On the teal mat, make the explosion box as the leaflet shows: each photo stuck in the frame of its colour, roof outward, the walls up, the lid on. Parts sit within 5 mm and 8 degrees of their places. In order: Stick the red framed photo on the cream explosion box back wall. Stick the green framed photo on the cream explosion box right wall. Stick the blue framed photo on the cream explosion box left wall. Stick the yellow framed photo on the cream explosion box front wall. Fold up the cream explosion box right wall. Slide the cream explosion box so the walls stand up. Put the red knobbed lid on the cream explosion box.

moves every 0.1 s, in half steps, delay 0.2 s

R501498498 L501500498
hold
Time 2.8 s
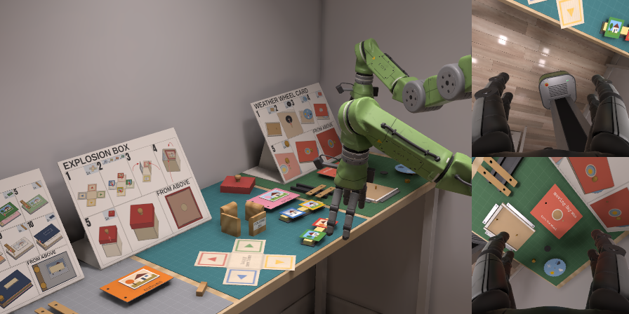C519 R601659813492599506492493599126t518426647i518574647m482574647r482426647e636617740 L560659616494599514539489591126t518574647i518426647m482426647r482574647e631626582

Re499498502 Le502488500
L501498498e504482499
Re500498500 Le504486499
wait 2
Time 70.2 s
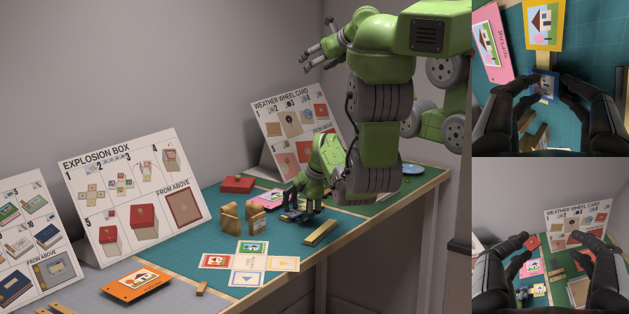C519 R559598771452558566581500559066t519459646i518541646m482541646r482459647e616620687 L542702725471591531562542434032t519524646i518476646m482476646r482524646e566644628

hold
hold
hold
hold
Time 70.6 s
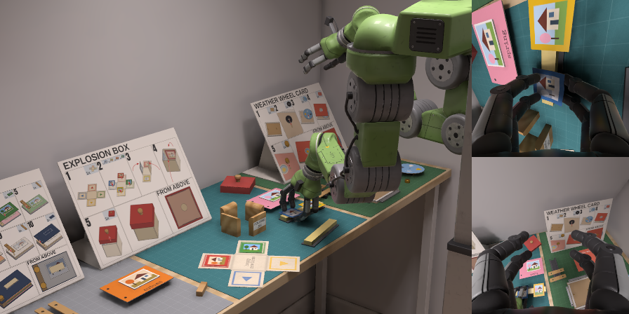C519 R558598771452558566581500559066t519459646i518541646m482541646r482459647e616620687 L540702726471591531562542434031t519524646i518476646m482476646r482524646e565643629

L501496496t500498500i500502500m500502500r500498500
L503496495t500496500i500504500m500504500r500495500
L503496495t500496500
L503496495t500496500i500504500m500504500r500495500
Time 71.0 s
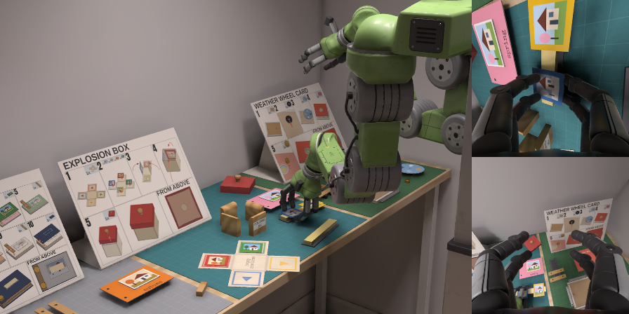C519 R559598771452558566581500559066t519459646i518541646m482541646r482459647e616620687 L540702726471591531562542434031t519523646i518477646m482476646r482524646e565643629

L503494495t500496500i500504500m500504500r500495500
Lt500496500i500504500m500504500r500495500
L501496498t500496500i500504500m500504500r500495500
L501496496t500496500i500504500m500504500r500495500
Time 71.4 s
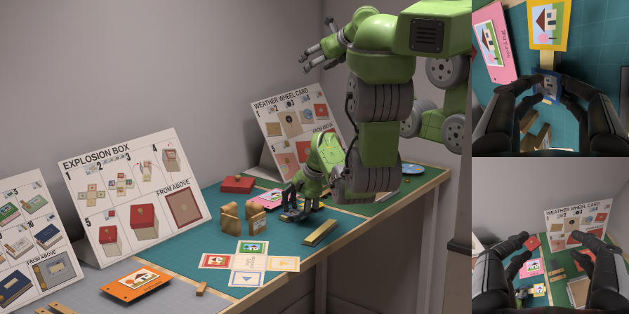C519 R558598771452558566581500559066t519459646i518541646m482541646r482459647e616620687 L541701725472591531562542434021t519518646i518481646m482481646r482518647e566644628

L503496495t500496500i500504500m500504500r500495500
L503496495t500496500i500504500m500504500r500495500
Lt500495500i500504500m500504500r500495500
Lt500495500i500504500m500504500r500494500
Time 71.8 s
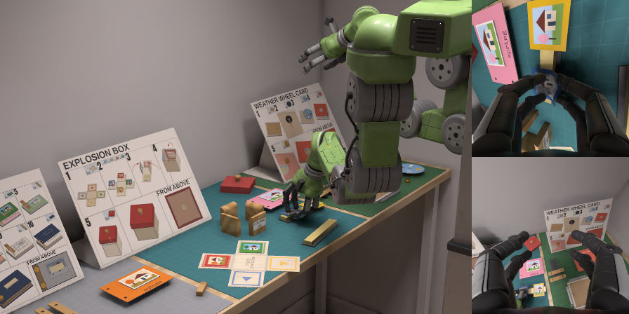C519 R558598771452558566581500559066t519459646i518541646m482541646r482459647e616620687 L541701725471591531562542434011t519513646i518486646m482486646r482513647e566644628

Lt500495500i500504500m500504500r500494499
Lt500495500i500504500m500504500
Lt500501500i500504500m500504500r500500499
Lt500498499i500503499m500503499r500496498
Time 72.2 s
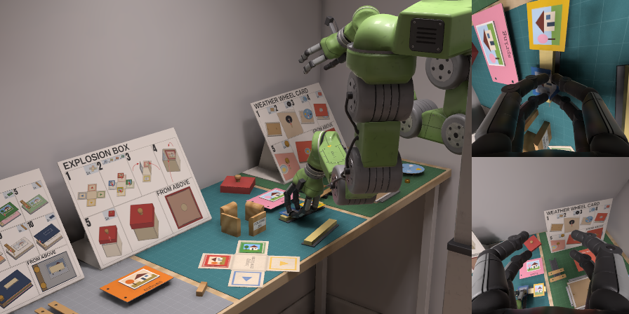C519 R559598771452558566581500559066t519459646i518541646m482541646r482459647e616620687 L541700725471591531562542434001t519508647i518491646m482490646r482507647e566644628

Lt500493496i500510495m500509495r500488494
L497498497505500495500t500487494i500515492m500515492r500480490
L497496495512500489500t500486493i500517491m500517491r500478489
L496494493517500484500r500480490
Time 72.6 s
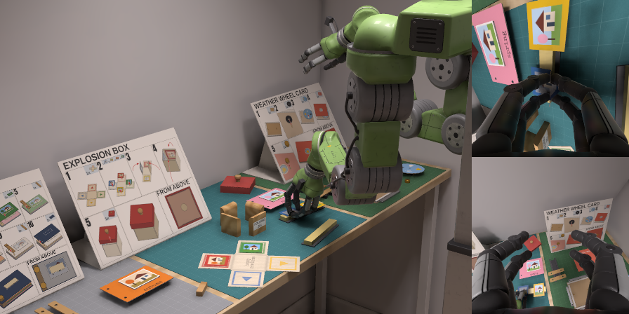C519 R559598771452558566581500559066t519459646i518541646m482541646r482459647e616620687 L541701725472591531562542434000t519507646i518493646m482493646r482507647e566644628

L497492495518500481500
L497492495520500481500
L497492495520500481500r500482491
L497486495515500484500i500517491
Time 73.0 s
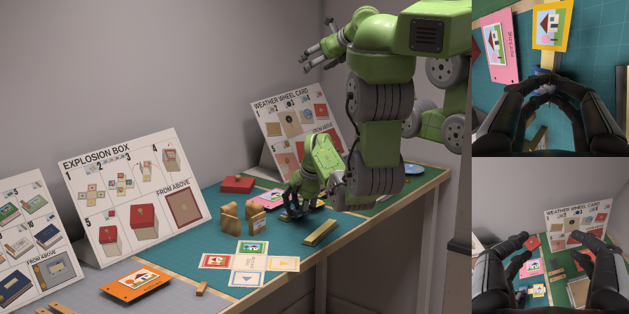C519 R558598771452558566581500559066t519459646i518541646m482541646r482459647e616620687 L541700724481590540566542438000t518506646i518493646m482493645r482505646e564646623

L497482495508500490500
L499474496503500497500
L501466498499500502500
L504458499495500505500
